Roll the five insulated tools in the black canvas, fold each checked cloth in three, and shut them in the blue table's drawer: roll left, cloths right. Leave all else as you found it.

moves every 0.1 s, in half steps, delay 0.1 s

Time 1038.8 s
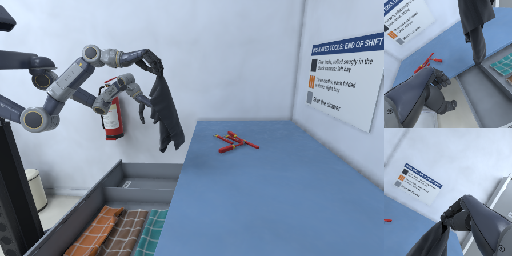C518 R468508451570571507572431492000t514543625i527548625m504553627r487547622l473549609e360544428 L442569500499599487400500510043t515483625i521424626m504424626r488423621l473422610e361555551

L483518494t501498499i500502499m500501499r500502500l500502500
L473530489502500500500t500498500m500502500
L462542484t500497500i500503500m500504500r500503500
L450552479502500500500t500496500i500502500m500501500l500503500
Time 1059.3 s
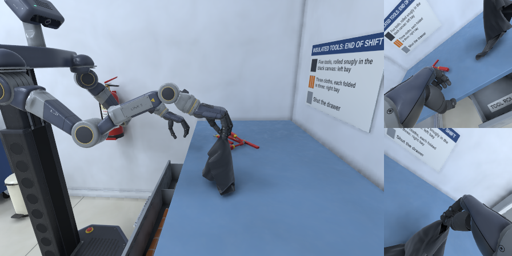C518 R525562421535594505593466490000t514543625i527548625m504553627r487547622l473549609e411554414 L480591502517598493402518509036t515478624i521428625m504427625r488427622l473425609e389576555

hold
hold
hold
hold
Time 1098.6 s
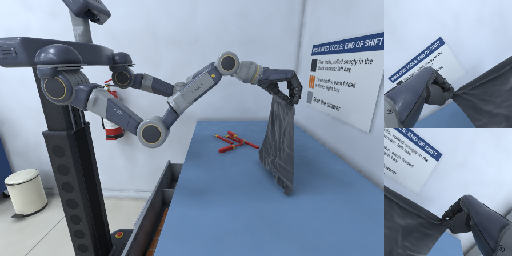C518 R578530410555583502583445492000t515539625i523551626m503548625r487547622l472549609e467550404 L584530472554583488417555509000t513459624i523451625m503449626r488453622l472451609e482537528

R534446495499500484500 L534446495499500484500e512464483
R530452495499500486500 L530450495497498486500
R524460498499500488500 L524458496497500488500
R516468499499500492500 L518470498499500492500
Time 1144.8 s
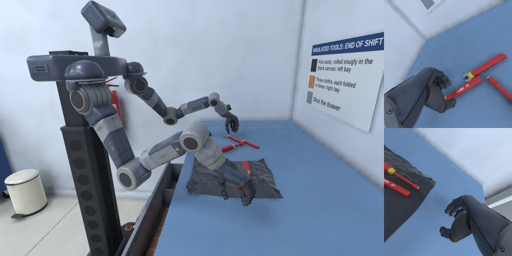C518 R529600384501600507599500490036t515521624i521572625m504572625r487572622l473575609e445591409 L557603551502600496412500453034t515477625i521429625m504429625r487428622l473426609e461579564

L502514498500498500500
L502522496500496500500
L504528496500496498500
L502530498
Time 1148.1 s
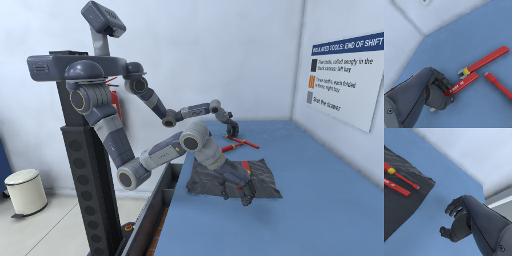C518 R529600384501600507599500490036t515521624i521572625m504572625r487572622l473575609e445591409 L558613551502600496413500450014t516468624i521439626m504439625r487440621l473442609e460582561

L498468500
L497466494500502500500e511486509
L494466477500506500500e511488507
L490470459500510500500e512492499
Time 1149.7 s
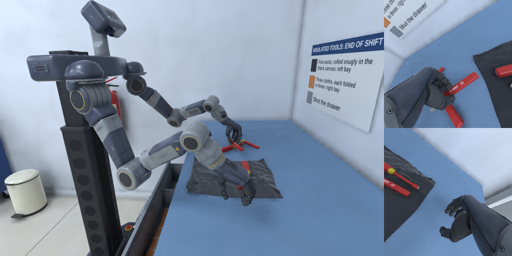C518 R529600384501600507599500490036t515521624i521572625m504572625r487572622l473575609e445591409 L550601497501600495402500480014t516468624i521439626m504439625r487440621l473442609e472578548

L484496403498516500500e526486455
L485496405500516500500e526484453
L485496411500516498500e524482453
L486498415500514498500e520484454
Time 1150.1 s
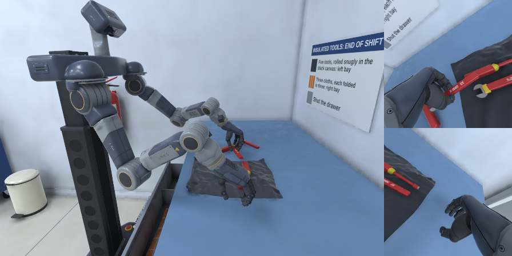C518 R529600384501600507599500490036t515521624i521572625m504572625r487572622l473575609e445591409 L547601476500600495400500492014t516468624i521439626m505439625r487440622l473442609e478575538

L488498423498514500500e518482456
L489498429498516500500
L492496437500514498500
L493500444500510498500
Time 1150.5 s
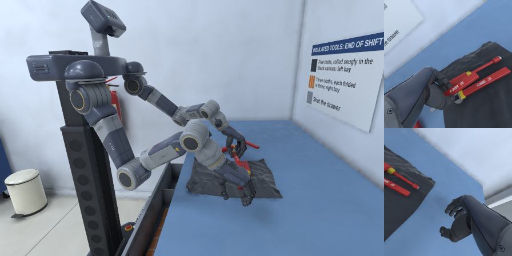C518 R529600384501600507599500490036t515521624i521572625m504572625r487572622l473575609e445591409 L545601458499600495400500504014t516468624i521439626m505439625r487440622l473442609e482571529

L493506452498506500500
L492510459
L493512467500502500500
L495512474
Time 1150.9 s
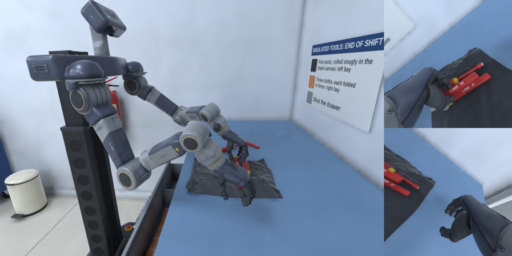C518 R529600384501600507599500490036t515521624i521572625m504572625r487572622l473575609e445591409 L543603446499600494400500509014t516468624i521439626m505439625r487440622l473442609e483569521

L498508484
L497504490
L498502498
hold
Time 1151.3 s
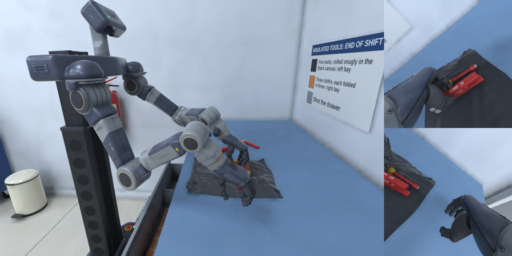C518 R529600384501600507599500490036t515521624i521572625m504572625r487572622l473575609e445591409 L543605442499600495400500510014t516468624i521439626m505439625r487440622l473442609e483569517

L498498502
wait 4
L498498504
hold
hold
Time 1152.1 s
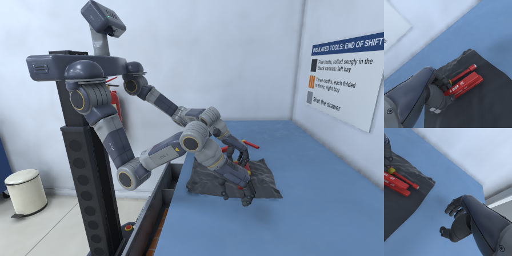C518 R529600384501600507599500490036t515521624i521572625m504572625r487572622l473575609e445591409 L543605442499600495400500510014t516468624i521439626m505439625r487440622l473442609e482569517

hold
L498502502
L498508502
L498512502
L498512502
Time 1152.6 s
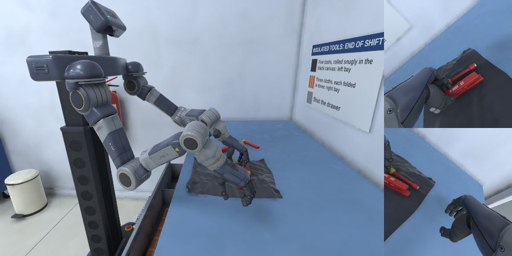C518 R529600384501600507599500490036t515521624i521572625m504572625r487572622l473575609e445591409 L543607442499600495400500510014t516468624i521439626m505439625r487440622l473442609e482569518

L496514502
L496512502
L498506502
hold
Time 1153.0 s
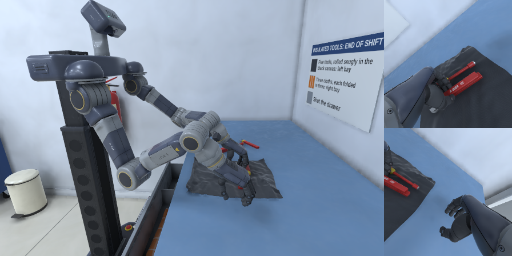C518 R529600384501600507599500490036t515521624i521572625m504572625r487572622l473575609e445591409 L543610442499600495400500510014t516468624i521439626m505439625r487440622l473442609e481571518

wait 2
Lt500492498i500505499m500503499r500501500
Lt501500500i500501500m500501500r500501500
Lt500501500i500499500m500498500r500498500l500498500
Lt500502500i500497500m500497500r500497500l500497500
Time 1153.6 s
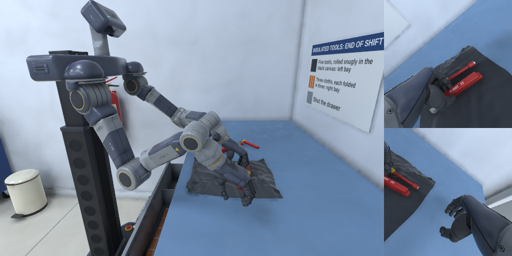C518 R529600384501600507599500490036t515521624i521572625m504572625r487572622l473575609e445591409 L543610442499600495400500510016t516469625i521438626m504439625r487440622l473442609e481571518

Lt499503500i500496500m500496500r500495500l500495500
Lt500503500i500496500m500496500r500496500l500496500
Lr500496500l500492500
Lt500501500l500493500
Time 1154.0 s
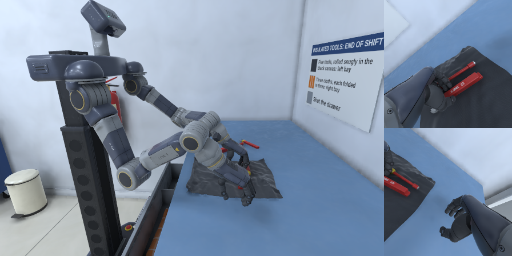C518 R529600384501600507599500490036t515521624i521572625m504572625r487572622l473575609e445591409 L543610442499600495400500510023t516472625i521434626m504435625r487435622l473437609e481571518

hold
Lt499500500
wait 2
L498494500
L498488500t500501499m500499500r500499500
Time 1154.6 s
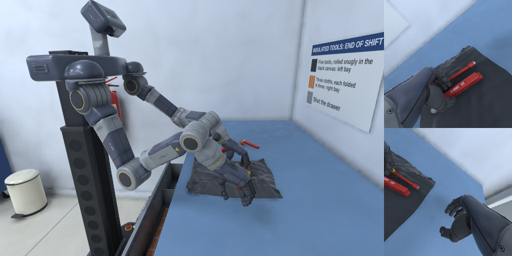C518 R529600384501600507599500490036t515521624i521572625m504572625r487572622l473575609e445591409 L543610442499600495400500510025t515473625i521433626m504433625r487433622l473430609e481571518

L498480502e510490503
L498476502t500501500i500499499m500499500l500499500
L498472502
L498470504t500501500i500498500m500498500r500498500l500498500
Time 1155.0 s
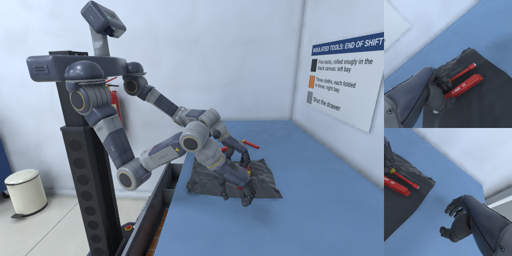C518 R529600384501600507599500490036t515521624i521572625m504572625r487572622l473575609e445592409 L543606442499600495400500510027t515474624i521433626m504432625r487432622l473430609e483569518

L502476520500498500500t500501500
L510480539500496500500t500502500i500498500m500498500r500498500l499498500
L520484564500494500500
L529488586500492500500l500499500
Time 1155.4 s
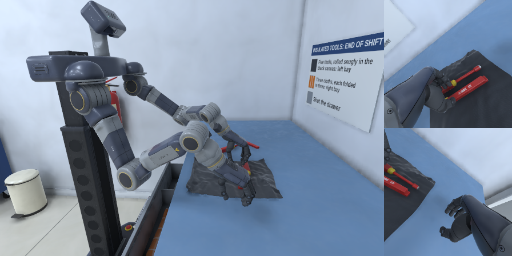C518 R529600384501600507599500490036t515521624i521572625m504572625r487572622l473575609e445592409 L544601446500600495400500508030t515475624i521431625m504430625r487430622l473428609e484568520

L531494591500488500500e495506553
L531496589500484500500e497504547
L533498591500482500500e494504543
L536500597500482500500e492504541
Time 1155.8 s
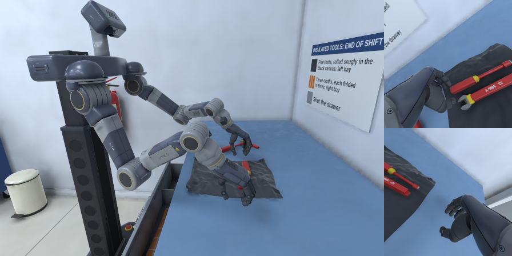C518 R529600384501600507599500490036t515521624i521572625m504572625r487572622l473575609e445591409 L551599465500600494400500499031t515476624i521430625m504430625r487429622l473427609e483570531

L538500599500480500500e492502539
L538500601500480500500e496500537
L540498603502482500500
L540498601502482500500
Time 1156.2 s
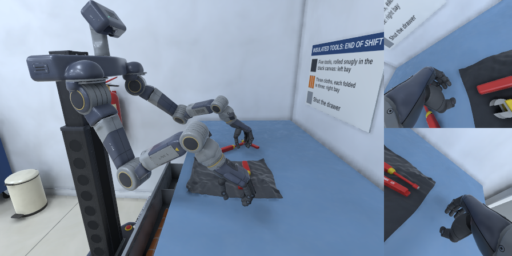C518 R529600384501600507599500490036t515521624i521572625m504572625r487572622l473575609e445591409 L560600486501600494401500485032t515476624i521430625m504430625r487429622l473427609e481571540

L538498597500480500500
L536500595500480500500
L533500589500482498500e502486524
L530500581500482498500
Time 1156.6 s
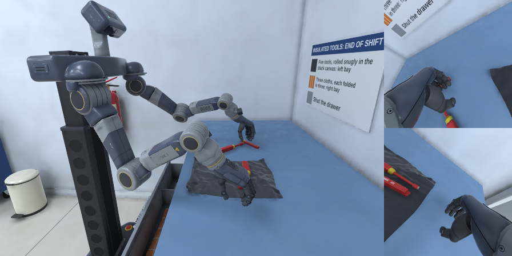C518 R529600384501600507599500490036t515521624i521572625m504572625r487572622l473575609e445591409 L569600508501600495404499471032t515476624i521430625m504430625r487429622l473427609e480570546

L525502574500482500500
L520506564500486500500
L515510551502490498500
L510514537502492498500
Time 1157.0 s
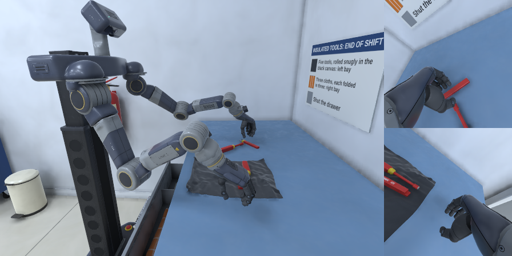C518 R529600384501600507599500490036t515521624i521572625m504572625r487572622l473575609e445591409 L575601524502600494409499459032t515476624i521430625m504430625r487429622l473427609e480568550

L505514526
L502510516500498500500
hold
L498500500
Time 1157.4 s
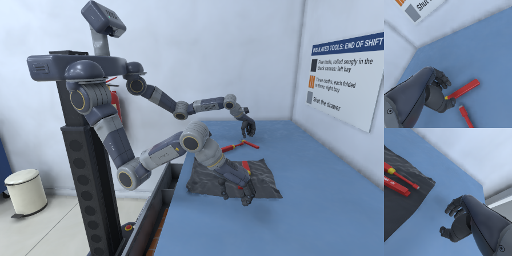C518 R529600384501600507599500490036t515521624i521572625m504572625r487572622l473575609e445591409 L577604531502600495411500455032t515476624i521430625m504430625r487429622l473427609e480568551

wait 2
L498498500
Lt500499500l500501500
L500504498t501500500i500501500
L502512496t500498500i500502500m500502500r500502500l500502500
L501520494500498500500t500495499m500501500
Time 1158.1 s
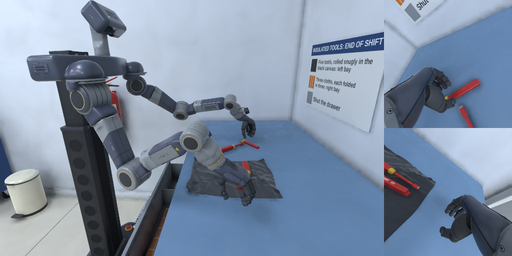C518 R529600384501600507599500490036t515521624i521572625m504572625r487572622l473575609e445591409 L577605531502600495411500455031t515476624i521430625m504430625r487429622l473428609e480568551

L501526494t500499500m500502500
L502528496t500495499i500502499
L498526500t500502500i500499500m499500500
L498520500t500502500i500500501m499500500
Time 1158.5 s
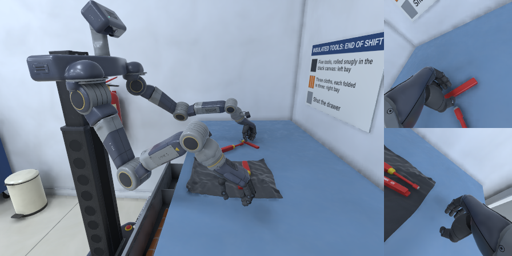C518 R529600384501600507599500490036t515521624i521572625m504572625r487572622l473575609e445591409 L578610529502600495411500454026t515473624i521432625m504432625r487431622l473429609e480569549

L498514500
L498508500i500501500
hold
Lm501500500
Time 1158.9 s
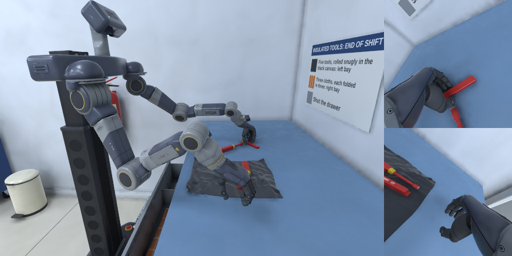C518 R529600384501600507599500490036t515521624i521572625m504572625r487572622l473575609e445591409 L578614529502600495411500455027t515474624i521432626m503432625r487431622l473429609e479570549

L498500500
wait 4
Lt500497500i500505500m500504500r500506500l500505500
hold
Lt500497500i500505500m500504500r500506499l500505500
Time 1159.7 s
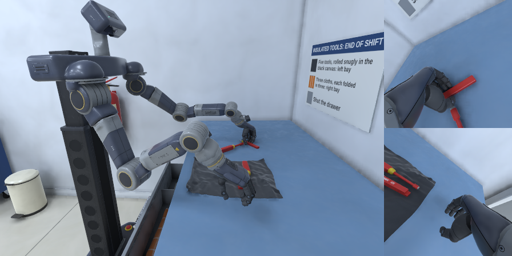C518 R529600384501600507599500490036t515521624i521572625m504572625r487572622l473575609e445591409 L578614529502600495411500455023t515473624i521435625m504434625r487435622l473432609e479570548

Lt500497500i500505500m500504500r500506499l500505500
Li500505500m500504500r500506500l500505500
Lt500502501i500501500m500504501l500505500
Lm500504500r500499500l500505500
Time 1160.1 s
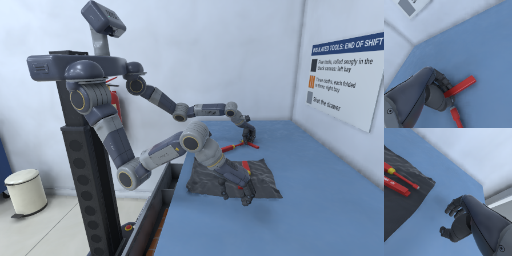C518 R529600384501600507599500490036t515521624i521572625m504572625r487572622l473575609e445591409 L578614529502600495411500455017t515472624i521440626m504439625r487441622l473438609e479570548

Lm500505500l500505500
Lm500505500l500506500
L496500500t500491498i500504499m500501499r501501500l500502500
Lt501483496i500507498m500501499r501502499
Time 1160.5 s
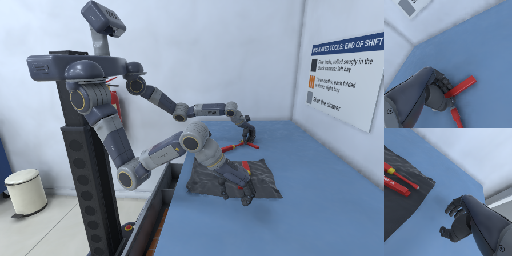C518 R529600384501600507599500490036t515521624i521572625m504572625r487572622l473575609e445591409 L578614529503600495411500455018t515474625i521440626m504443626r487440622l473445610e479570549

Lt502479494i500509497m500503498r500503499
Lt501482495
Lt501482495i499510497m500506498l500501500
hold
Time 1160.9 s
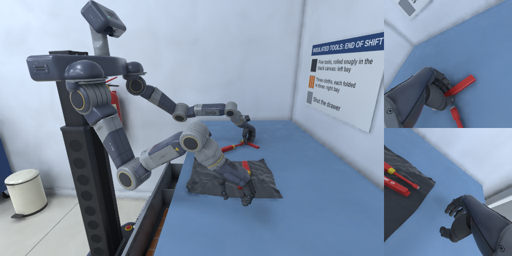C518 R529600384501600507599500490036t515521624i521572625m504572625r487572622l473575609e445591409 L578614529502600495411500455014t515470625i521441625m504442625r487442621l473444609e479570549

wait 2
L498496502
L498490500
L498480500e507488505
L498472500
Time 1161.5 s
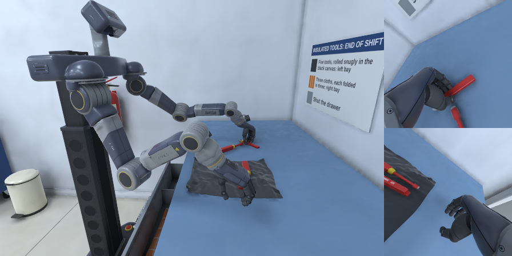C518 R529600384501600507599500490036t515521624i521572625m504572625r487572622l473575609e445591409 L578613529502600495411500454014t515470625i521441626m504442626r487442621l473445609e479570549

L498466500
L498464496
L492464483500504500500
L485464465500508500500
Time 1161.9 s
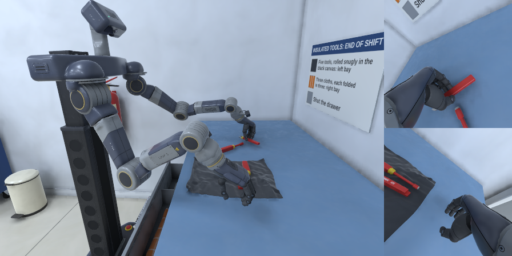C518 R529600384501600507599500490036t515521624i521572625m504572625r487572622l473575609e445591409 L578607529503600495411500454014t515470625i521441626m504442626r487442621l473445609e480568550

L477466448500510500500
L471472434500510500500
L469484429500512500500
L469492429500516500500e503504486
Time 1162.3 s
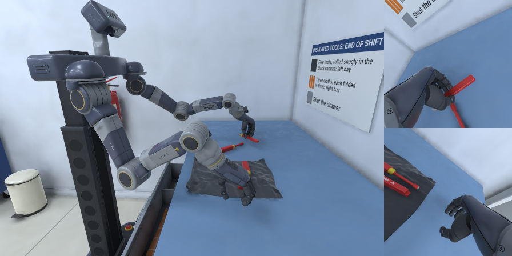C518 R529600384501600507599500490036t515521624i521572625m504572625r487572622l473575609e445591409 L574600518502600495408500461014t515470625i521441626m504442626r487442621l473445609e481568548

L466496425500516500500e503504486
L464496421500516500500
L460498418500516502500t500483495i500511496m500507497r501501500
L459496412498518502500
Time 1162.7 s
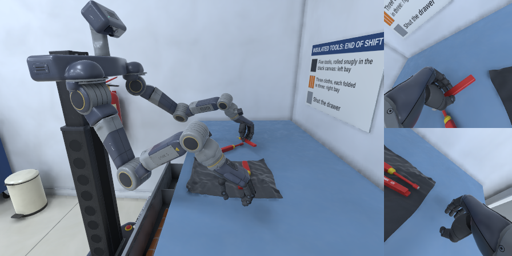C518 R529600384501600507599500490036t515521624i521572625m504572625r487572622l473575609e445591409 L567599502502600495404501472014t515470625i521441626m504442626r487442621l473445609e481570545

L457496410498518500500
L457498410500516500500e507500469
L457498410500516500500e509494467
L459496412500518500500e508494463
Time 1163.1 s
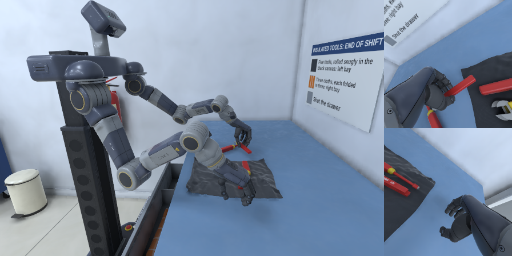C518 R529600384501600507599500490036t515521624i521572625m504572625r487572622l473575609e445591409 L558599482501600495401500484014t515470625i522441626m503442626r488442621l473445609e481571538

L461498413500518500500e508494461
L464498419500516500500
L468498425498516500500
L473498432498516500500
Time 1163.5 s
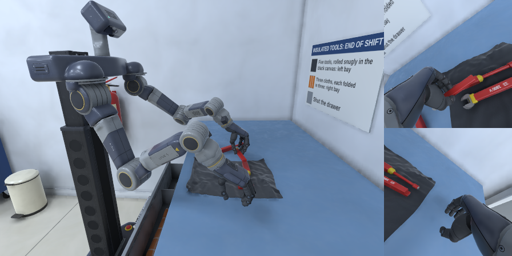C518 R529600384501600507599500490036t515521624i521572625m504572625r487572622l473575609e445591409 L549599463500600495400500497014t515470625i522441626m503442626r488442621l473445609e483570530

L478498440500514500500
L483500447500512500500
L485506453
L488512459498502500500
